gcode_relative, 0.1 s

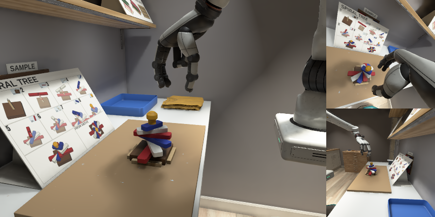R 497 316 254, 0 0 -100, 91 -42 0, 70, tips 21 21 176, 34 112 178, 9 112 177, -14 58 94, -30 55 85. Base. Camera 310 901 354, 35 -90 -28, -93 -36 0

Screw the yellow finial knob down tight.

M2
